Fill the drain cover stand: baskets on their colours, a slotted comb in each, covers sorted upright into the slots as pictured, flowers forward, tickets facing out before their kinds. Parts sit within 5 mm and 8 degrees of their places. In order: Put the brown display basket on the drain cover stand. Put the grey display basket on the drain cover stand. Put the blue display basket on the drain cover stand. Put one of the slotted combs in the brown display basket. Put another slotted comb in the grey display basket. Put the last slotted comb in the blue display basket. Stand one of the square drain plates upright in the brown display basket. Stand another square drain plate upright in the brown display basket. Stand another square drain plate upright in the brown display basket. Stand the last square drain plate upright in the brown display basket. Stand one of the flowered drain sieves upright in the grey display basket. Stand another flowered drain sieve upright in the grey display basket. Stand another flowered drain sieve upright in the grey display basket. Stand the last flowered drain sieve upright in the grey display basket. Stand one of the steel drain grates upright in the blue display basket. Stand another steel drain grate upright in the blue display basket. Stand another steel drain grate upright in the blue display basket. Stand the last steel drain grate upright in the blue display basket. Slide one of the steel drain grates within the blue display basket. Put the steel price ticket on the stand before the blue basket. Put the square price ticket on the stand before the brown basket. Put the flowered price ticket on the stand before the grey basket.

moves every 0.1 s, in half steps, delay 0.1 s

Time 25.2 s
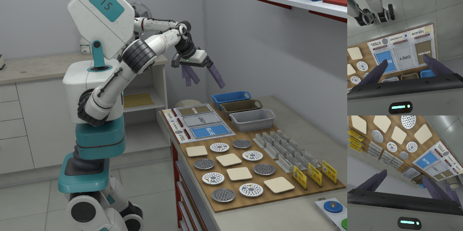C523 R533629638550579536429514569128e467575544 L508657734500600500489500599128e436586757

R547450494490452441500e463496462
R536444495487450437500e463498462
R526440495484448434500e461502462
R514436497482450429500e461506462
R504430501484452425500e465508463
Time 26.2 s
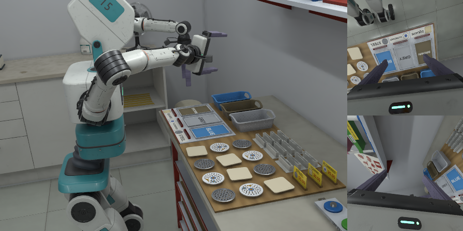C523 R538595638556512582486599496128e451579526 L508657734500600500489500599128e436586757

R442476517485456443500e506518489
R450498513484460458500e513516494
R456520509481462467500e518512498
R461538502476464474500e519510501
R466556493470468478500e519512501
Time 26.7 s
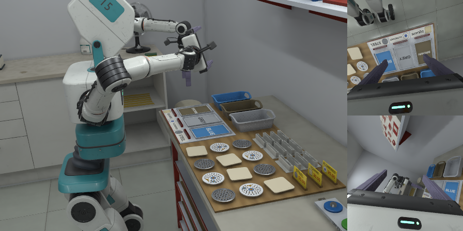C523 R524593642523507597535593485128e454582524 L508657734500600500489500599128e436586757

R474570479465470480500e517512500
R485576460461474479500e514514497
R502576439461478474500e508520490
R518572415462484471500e501526481
R531564390462488466500e491530473
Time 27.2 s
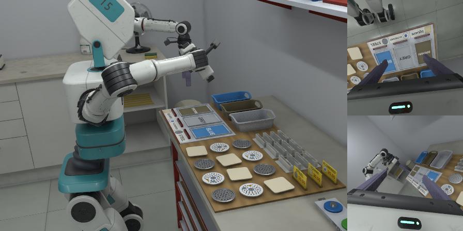C523 R520612631505537593559574468128e457588522 L508657734500600500489500599128e436586757

R544558369461492462500e484534468
R549558354463496462500e479540464
R547558342462498466500e477542465
R544560335459502472500e475542469
R536562332461504479500e477542472
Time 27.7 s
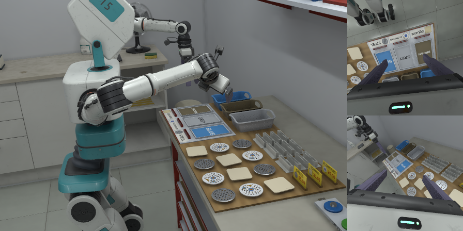C523 R532628592517563576580536452128e451599512 L508657734500600500489500599128e436586757

R525564332461506485500e476542474
R515566332460508491500e479542477
R503564336463508497500e477540481
R491564343466510500500
R482562350469510503500
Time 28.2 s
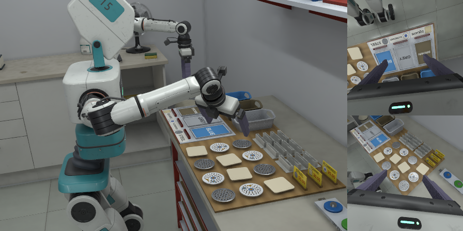C523 R537646547529582549579509439128e445611506 L508657734500600500489500599128e436587757

R474560360471510508500
R467556374474510512500
R460552386476510512500
R457548398481508512500
R457542411483508511500
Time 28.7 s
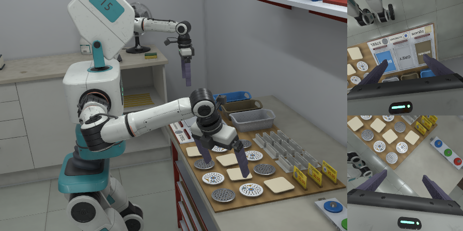C523 R529662512525593526573500431128e440620503 L508657734500600500489500599128e436586757

R458538424485508511500
R460532436489506513500
R462528447491506512500
R469522458492504510500
R475516469493504508500
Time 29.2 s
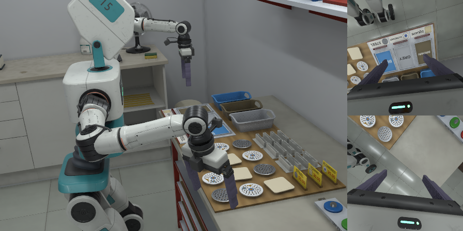C523 R518671493516598515568500427128e437625502 L508657734500600500489500599128e436586757

R484512479
R492508488
R496502494499500502500
R498500499
hold
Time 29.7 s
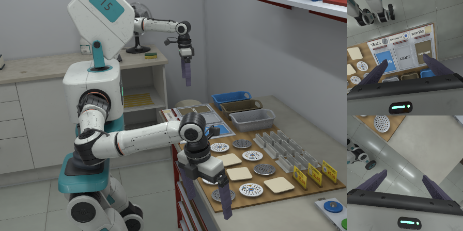C523 R515673489513598512567500426128e436626502 L508657734500600500489500599128e436586757

hold
hold
L501500503
L506502511501498496500
L513504522503496493500
L519504533505494487500
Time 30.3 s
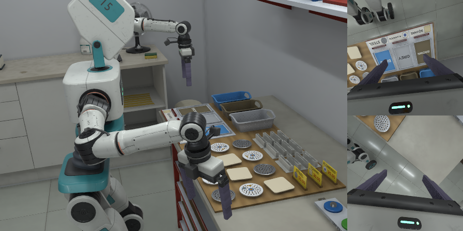C523 R515673489513598512567500426128e436626502 L509658737503600501488499599128e436587758

L527504547506492483500e481500510
L532504557506490479500e476502512
L536504569509490476500e473506515
L538502581511490472500e470510516
L539502590511490470500e465514519
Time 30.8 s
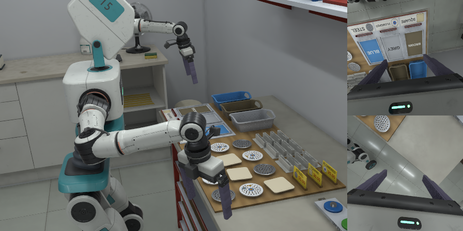C523 R515673489513598512567500426128e436626501 L518659754522597510479495598128e429588761

L538500596513490466500e462518522
L538498602515492465500e461522524
L535498603516494463500e459526523
L534498603517496461500e457530522
L532500596519500462500e457536522
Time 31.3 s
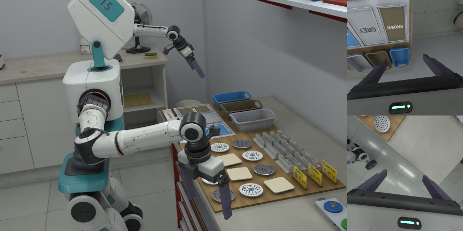C523 R515673489513598512567500426128e436626502 L527659781551583524470491595128e418595767

L528502583519506462500e459542523
L528506566519512462500e459548523
L527508547519516462500e460554521
L526510527518522464500e465560519
L526506510522526465500e473560515
